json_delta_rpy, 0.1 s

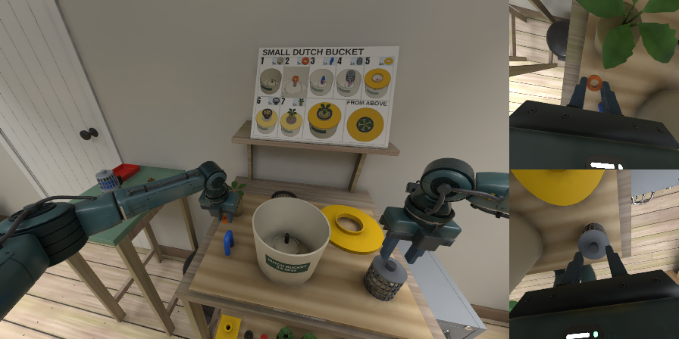R 361 -350 145, 0 0 -100, -25 -97 0, 42. L 583 61 68, 24 -8 -97, -28 -96 1, 27. Base. Camera 119 -6 529, 86 -6 -51, -7 -100 0

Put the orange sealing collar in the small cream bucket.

{"left": {"position": {"x": -4.8, "y": -9.1, "z": 21.0}, "rotation": {"roll": -0.1, "pitch": -0.1, "yaw": -0.6}, "grip": 0.20}}
